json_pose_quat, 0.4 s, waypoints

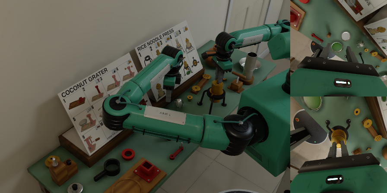R 462 -87 205, 1 0 -100, 97 -25 1, 15. L 484 202 220, 1 0 -100, 71 -71 1, 53. Base. Camera -373 916 1111, 64 -44 -63, -56 -83 0
{"right": {"position": [0.462, -0.087, 0.205], "rotation": [0.001, 0.791, 0.612, 0.003], "gripper": 0.015}, "left": {"position": [0.484, 0.202, 0.220], "rotation": [0.004, 0.924, 0.382, 0.003], "gripper": 0.053}, "base": [0.000, 0.000, 0.000]}

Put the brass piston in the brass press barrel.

{"right": {"position": [0.462, -0.086, 0.203], "rotation": [0.000, 0.791, 0.612, 0.003], "gripper": 0.008}}
